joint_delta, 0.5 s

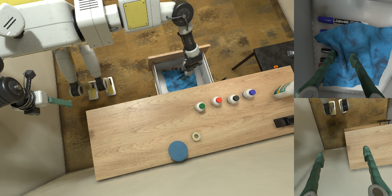R joints 168 -1 -91 95 -84 43 -172, 432 33 560, 0 0 -100, 0 100 0, 124. L joints 42 91 -65 79 -34 11 -9, 246 779 34, -2 0 -100, 100 -5 -2, 43. Torso joints 334. Camera 629 394 1238, -21 5 -98, 22 97 0

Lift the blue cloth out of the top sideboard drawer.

R500500500499500500499500 L511488514488483497492477
